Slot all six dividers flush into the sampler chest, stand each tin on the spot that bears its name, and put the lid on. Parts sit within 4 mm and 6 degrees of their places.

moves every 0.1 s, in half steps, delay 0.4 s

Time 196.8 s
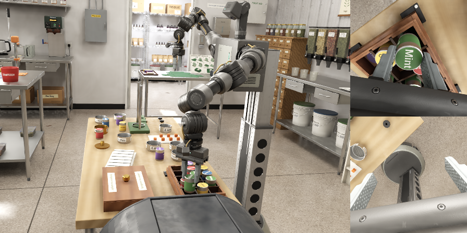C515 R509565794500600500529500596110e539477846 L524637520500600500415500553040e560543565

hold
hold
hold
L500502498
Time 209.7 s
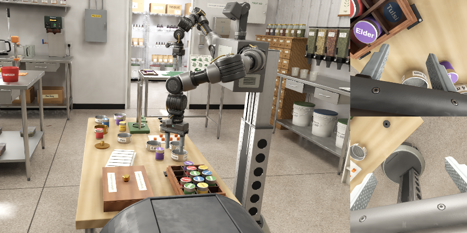C515 R509565794500600500529500596110e539478846 L506631589500600500415500553060e556536567

L462538571
L477544543
L490536519
L499518504
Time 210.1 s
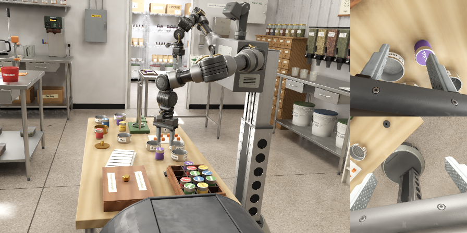C515 R509565794500600500529500596110e539478846 L495634609500600500415500553060e540539578

hold
hold
hold
hold
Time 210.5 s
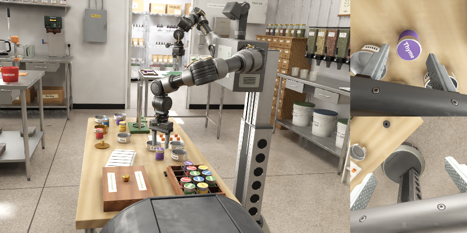C515 R509565794500600500529500596110e539478846 L492641615500600500415500553060e535543583

L500504500
L500508498
L500510498
L500510500
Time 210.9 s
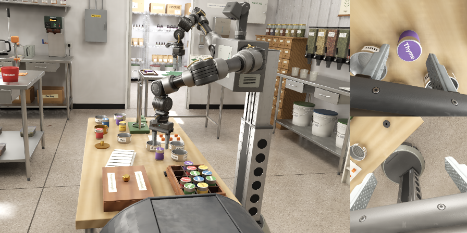C515 R509565794500600500529500596110e539478846 L492641615500600500415500553060e536543583

L500512500
L500512500
L500510500
L502510500
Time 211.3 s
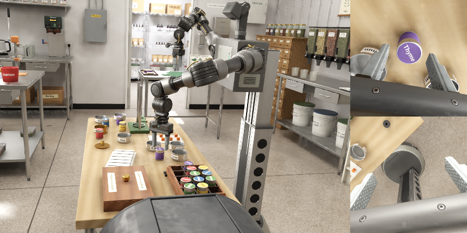C515 R509565794500600500529500596110e539478846 L492643615500600500415500553060e535544583

L502512500
L500512500
hold
hold
